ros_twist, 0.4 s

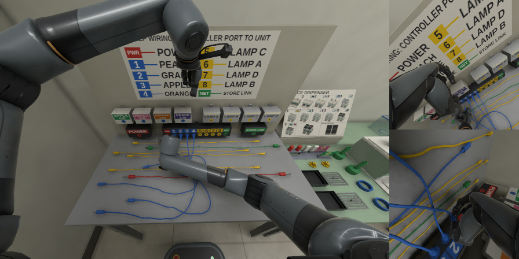R 614 105 59, 76 -37 -53, 16 91 -39, 1, tips 16 34 107, 25 56 109, 6 45 63, -14 43 56. L 565 -12 385, 0 0 -100, -100 0 0, 15, tips 17 -24 108, 26 -68 109, 6 -44 75, -13 -41 67. Base. Camera 132 -2 616, 71 -2 -70, -3 -100 0

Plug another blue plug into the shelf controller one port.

right_twist: {linear: {x: 0.023, y: 0.001, z: -0.010}, angular: {x: 0.00, y: 0.00, z: 0.00}}
right_gripper: {position: 0.001}
right_thumb: {thumb_x: -0.003, thumb_y: -0.019, thumb_z: 0.011}
right_index: {index_x: 0.000, index_y: 0.014, index_z: 0.012}
right_middle: {middle_x: 0.000, middle_y: 0.000, middle_z: -0.003}
right_ring: {ring_x: 0.000, ring_y: 0.000, ring_z: -0.003}
left_twist: {linear: {x: 0.000, y: 0.000, z: 0.000}, angular: {x: 0.00, y: 0.00, z: 0.00}}
left_gripper: {position: 0.016}
left_thumb: {thumb_x: 0.000, thumb_y: 0.000, thumb_z: 0.000}
left_index: {index_x: 0.000, index_y: 0.000, index_z: 0.000}
left_middle: {middle_x: 0.000, middle_y: 0.000, middle_z: 0.000}
left_ring: {ring_x: 0.000, ring_y: 0.000, ring_z: 0.000}
cmd_vel: {linear: {x: 0.000, y: 0.000}, angular: {z: 0.000}}
